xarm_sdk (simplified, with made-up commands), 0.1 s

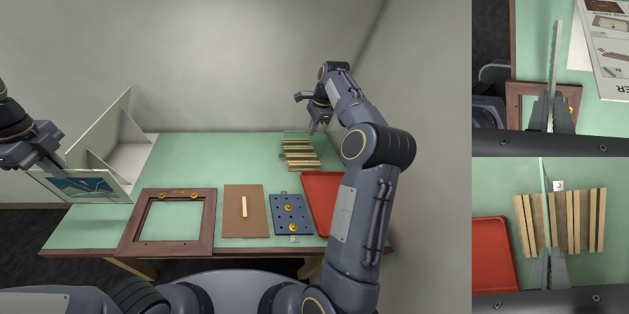R 609 -299 1022, 0 0 -100, 100 1 0, 2. L 329 438 1110, 0 0 -100, 100 0 0, 6. Base. Head 0 46. Camera 53 1 1451, 69 0 -72, 0 -100 0
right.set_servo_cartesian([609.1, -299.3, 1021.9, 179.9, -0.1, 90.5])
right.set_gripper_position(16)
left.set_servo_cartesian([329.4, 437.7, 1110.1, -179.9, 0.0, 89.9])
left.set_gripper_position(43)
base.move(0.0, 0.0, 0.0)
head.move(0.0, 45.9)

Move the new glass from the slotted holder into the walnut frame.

right.set_servo_cartesian([609.4, -300.0, 1033.2, 179.8, -0.1, 90.5])
right.set_gripper_position(3)
left.set_servo_cartesian([329.1, 437.6, 1110.9, -179.9, 0.1, 89.9])
left.set_gripper_position(0)
head.move(0.1, 45.9)
